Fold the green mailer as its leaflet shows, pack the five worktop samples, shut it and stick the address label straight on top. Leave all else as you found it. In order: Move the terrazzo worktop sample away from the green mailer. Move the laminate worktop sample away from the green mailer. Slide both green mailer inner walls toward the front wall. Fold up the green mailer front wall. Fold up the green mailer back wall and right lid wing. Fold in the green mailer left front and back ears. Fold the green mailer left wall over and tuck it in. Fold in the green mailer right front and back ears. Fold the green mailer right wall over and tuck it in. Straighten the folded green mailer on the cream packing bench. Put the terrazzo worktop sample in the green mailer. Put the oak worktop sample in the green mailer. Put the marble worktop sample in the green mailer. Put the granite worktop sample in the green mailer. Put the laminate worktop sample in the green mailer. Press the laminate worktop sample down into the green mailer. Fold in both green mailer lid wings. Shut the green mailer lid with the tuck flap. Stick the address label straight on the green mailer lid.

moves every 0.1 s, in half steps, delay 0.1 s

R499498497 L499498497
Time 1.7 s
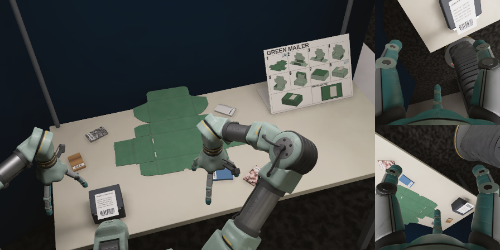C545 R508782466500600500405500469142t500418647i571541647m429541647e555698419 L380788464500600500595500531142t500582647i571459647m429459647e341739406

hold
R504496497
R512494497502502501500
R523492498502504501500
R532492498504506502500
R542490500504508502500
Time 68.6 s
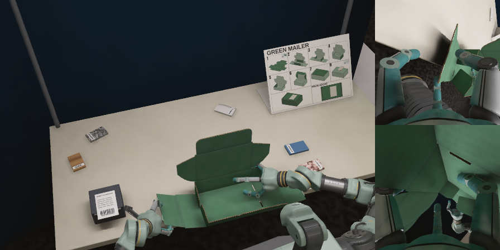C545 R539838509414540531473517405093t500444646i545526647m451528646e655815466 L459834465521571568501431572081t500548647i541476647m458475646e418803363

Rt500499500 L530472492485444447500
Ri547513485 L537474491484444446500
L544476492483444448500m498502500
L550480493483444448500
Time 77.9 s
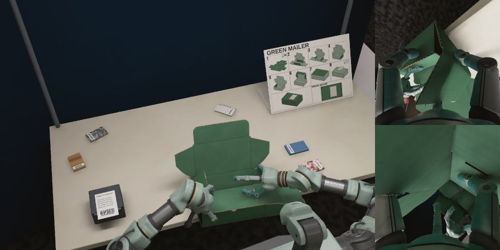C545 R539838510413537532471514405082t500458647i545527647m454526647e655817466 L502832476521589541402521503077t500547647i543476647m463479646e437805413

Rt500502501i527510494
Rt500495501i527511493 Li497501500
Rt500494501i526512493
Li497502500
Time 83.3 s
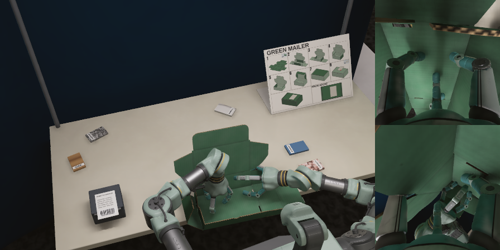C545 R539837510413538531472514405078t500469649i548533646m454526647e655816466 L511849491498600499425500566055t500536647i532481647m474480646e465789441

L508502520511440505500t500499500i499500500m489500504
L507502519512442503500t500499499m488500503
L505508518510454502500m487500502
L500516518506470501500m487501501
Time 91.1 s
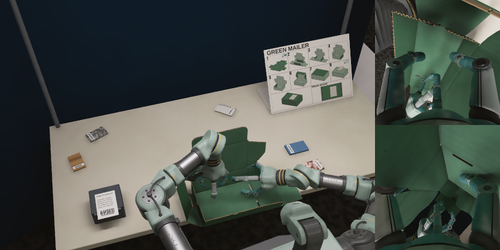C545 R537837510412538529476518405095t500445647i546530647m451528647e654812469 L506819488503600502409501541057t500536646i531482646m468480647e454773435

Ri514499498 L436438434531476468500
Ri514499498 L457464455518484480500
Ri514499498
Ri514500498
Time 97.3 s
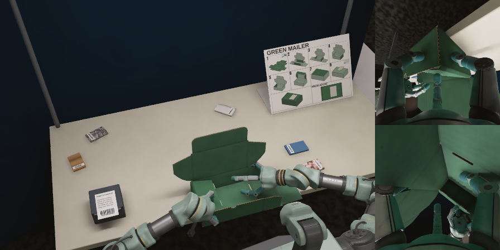C545 R536837510412537529476517405096t500444647i549528647m451528647e654813468 L503836474517587545402519501057t500538646i532481646m470483645e435802412

L501516507465506514500t500495500m503502500
L501518507463506513500
L501520507463506513500t500497500i497503500m501500501
Rt500501501 L502516505471506510500t500499500i499502500m499499501
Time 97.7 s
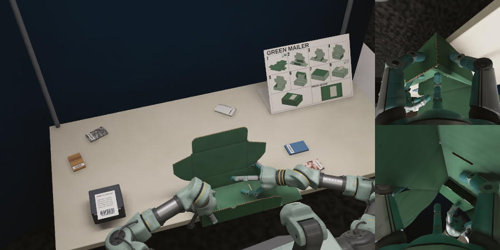C545 R536837510412537529476517405097t500443646i549528647m451528647e654812469 L502839475511596525401511502054t500537646i531482646m472484645e440795420

Li500501500m497498501
Lt500500501i500500501
Ri519502496 Li501499500m497500500
L500502500t500501500
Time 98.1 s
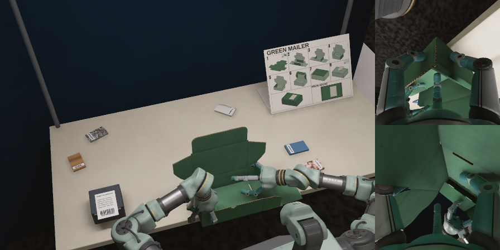C545 R537837510412537529476517405097t500443647i549528647m451528647e654813468 L503840475509598517400508503057t500538646i532483646m469482646e442793423

Li500498500
Lm499500501
hold
L500500500498500499500
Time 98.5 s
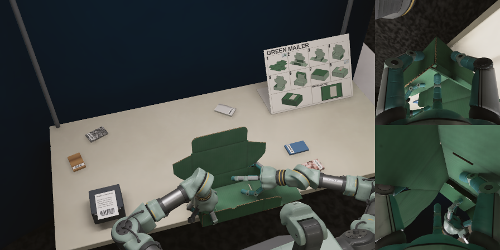C545 R536837510412537529476517405097t500443647i549528647m451528647e654813468 L503840475509598518400508503061t500539646i534481646m468481646e442794423

L498506499494500504500
L498512499488502507500
L498516499484502510500
L498514499484502510500i500501500
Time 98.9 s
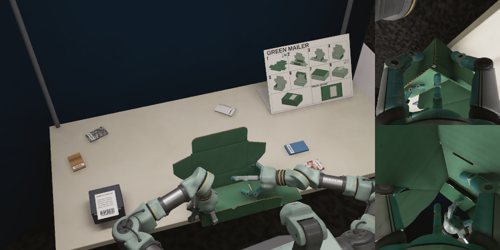C545 R536837510412537529476517405097t500443647i549528647m451528647e654813468 L502842475507599513400506503062t500539646i534480646m467481647e444792425

Rt500502500 L498508499
L498504499
hold
Li499500500
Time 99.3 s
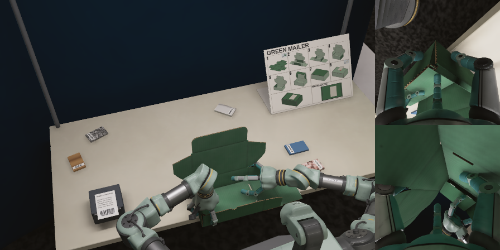C545 R536837510412537529476517405097t500444647i549528647m451528647e654813468 L502843475503600508400503504062t500539646i534480646m467481647e445791427

hold
Ri519501497
L495500497497498501500t500493499i490506498m509506498
L491502496495496502500t500482496i478513493m522513492
L487504494495494502500t500474491i468519485m532518484
L486504493495494502500t500477491i471519485m525515487
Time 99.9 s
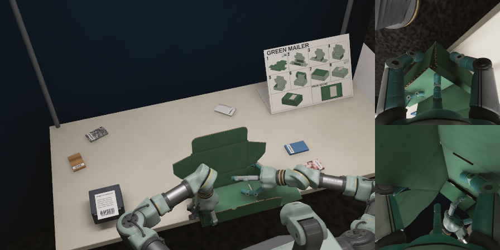C545 R537837510412537529475517405097t500443646i549528647m451528647e654813468 L501844474502600505400502502038t500530645i525483645m484490641e445791427

L483504494494494504500t500474490i470522483m515510493
L485502495494494504500t500475489i473522483m504504501
L485502495494494504500t500476489i475521483m501502503
Ri520503496 L486502498495494502500t500478490i477521484m503503501
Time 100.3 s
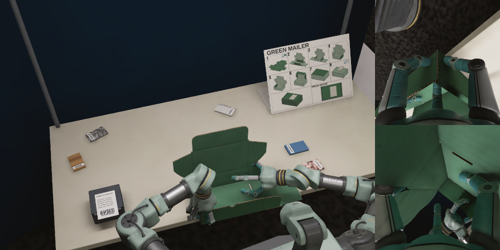C545 R537837511412536530475517405097t500442646i548527647m451528647e655813468 L499845473500600501400500499013t500520642i515489642m495496637e445791427

L487502498495494502500t500479490m506505498
Rt500504500i520504496 Li478519484m507506496
hold
Rt500504501 Lt501482490i478519483m507508495
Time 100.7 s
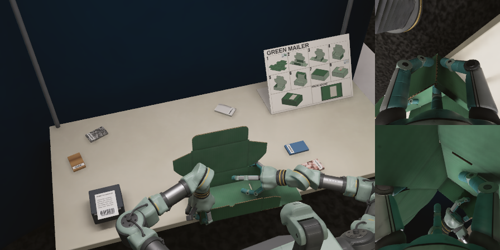C545 R537837511412536530475518405096t500443646i548527647m451528647e654813468 L498845472499600499400499496009t500515642i514492642m496495640e445790427

Ri520505496
hold
Lt501482489m505509495
hold
L496502498t501487492i483513488m504506497
L495504496499500502500t500496498i495504497m501502499
Rt500504500i521505495 L495504491497500501500t500501500i501500500m499500500
L495506487495500502500t500502500i502499500m498499500
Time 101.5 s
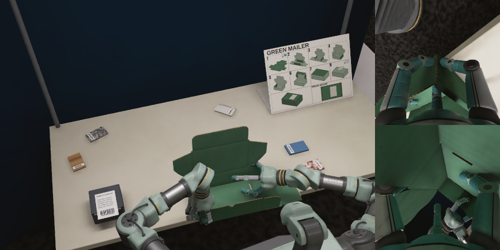C545 R537837511412536530475518405096t500444647i548528647m451528647e654813468 L497845472499600498400498496010t500515642i514493642m495493640e445790427

L493506486495504502500t500504500i503498500m497499500
L489504495496522500500t500505501i504497501m495498501
L484500506498542499500t500517503i514491503m478491504
L477500516499564497500t500526504i522487504m464484505
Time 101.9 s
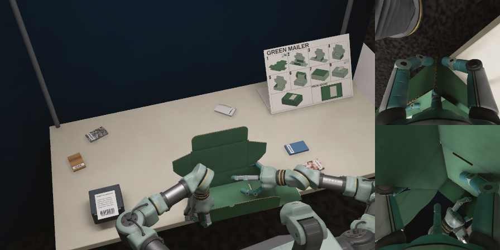C545 R537837511412536530475518405096t500444646i548528647m451528647e654813468 L496846471498600495400498507024t500522643i519489643m489489642e445789427

L474498523499576497500t500525503i522487503m457481502
L474498532499578497500t500516502m463484499
L476498537499572497500t500507501m474490497
Rt500502501 L479498539499562497500t500503500i503498500m486495498
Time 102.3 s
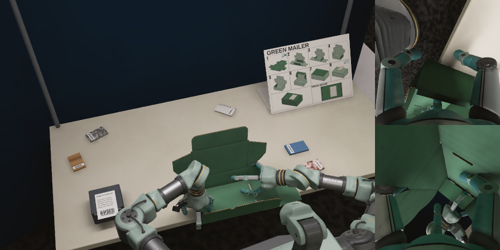C545 R537837511412536530475518405096t500444646i548528647m451528647e654813468 L492847476498600496413500549089t500547647i540477646m444469644e445785428

L483498536499550497500m496500500
L488498525501532498500m504503502
Ri521505495 L493498510500516500500m509505502
L496498503m513507502
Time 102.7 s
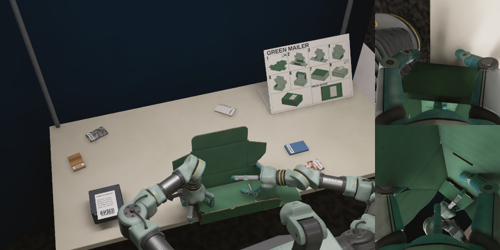C545 R537837511412536530475518405096t500444647i548528647m451528647e654813468 L490847481498600495426501568093t500548646i541476646m440467644e447783429

Rt500502500 L498498499i501499500m515508502
Lm516509501
Ri521504496 Lm516509501
Lm514508500
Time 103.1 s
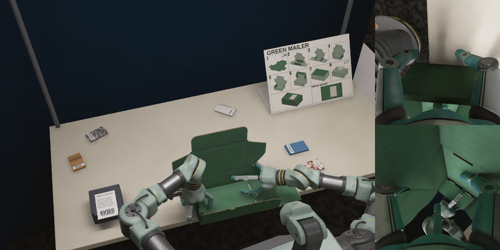C545 R536837510412536530475518405096t500445647i549529647m451528647e654813468 L489847482497600495427501568082t500548646i542476646m456475646e447782429

Lm510506500
Lm508504500
Rt500500499
Ri521503496 Lm504502500
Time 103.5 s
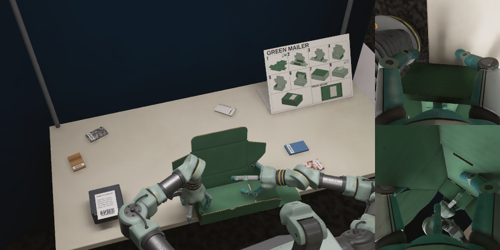C545 R536837510412536530475518405096t500444647i549529647m451528647e654813468 L489847482497600496427501568077t500548646i542476646m462478646e447782429

hold
L499496497m501500500
L497492501506502501500
L495486506512504503500m500499500
L496480509516506503500m500499500
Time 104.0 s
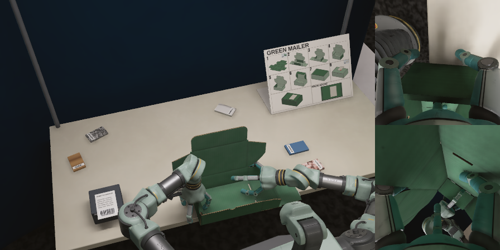C545 R536837510412537529476518405096t500444646i549528647m451528647e654813468 L489846482497600498427499569078t500548646i542476646m461477647e446782429

L495480511516506503500m499500500
L497484507m499500500
Rt500500501
Lm499501499
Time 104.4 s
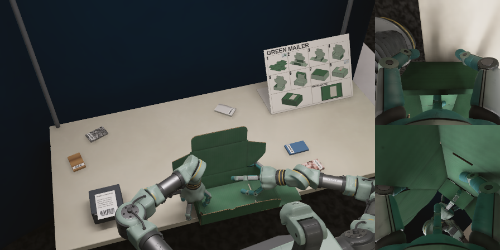C545 R536837510412537529476518405097t500444646i549528647m451528647e654813468 L489843484495600505429493570080t500548646i542476646m459475647e445781428

hold
hold
Rt500502500 Lm501502500
hold
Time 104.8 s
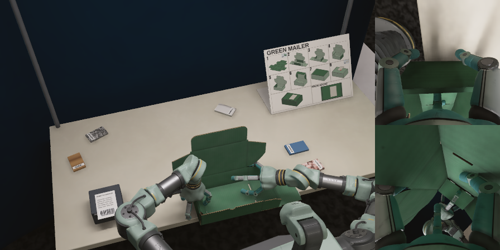C545 R536837510412537529475518405097t500443647i549528647m451528647e654813468 L489843484495600505429493570081t500548646i542476646m457475646e445781428

L495500496
Rt500502500i521504497
hold
hold
hold
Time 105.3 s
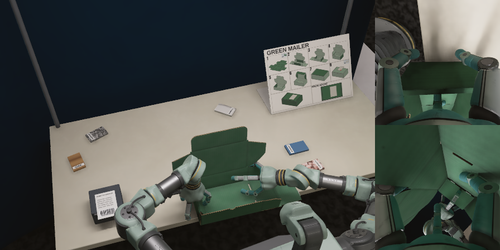C545 R536837510412537529476518405096t500444647i549528647m451528647e654813468 L488844484495600505429493570081t500548646i542476646m457476646e445781428

Ri521504496 L500500504509500504500t500496500i496502500m501501500
L504502511517502506500t500495500i496503500m501500500
L507502514523502507500t500495500
L508502515526502506500t500495500i496502500
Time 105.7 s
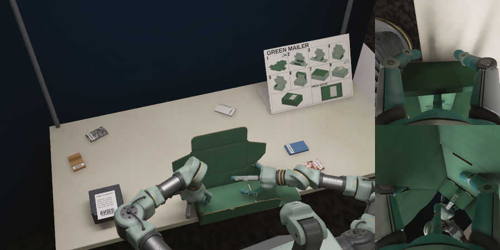C545 R536837510412537529476518405096t500444647i549528647m451528647e654813468 L489844485493599513430486570076t500544646i539478646m457475646e444782427

L508502515526500506500t500495500i496502500
L506502516525500508500t500495500i496502500
Ri521505495 L506504516525500508500t500495500i496502500
L507504514525500508500t500495500i496502500
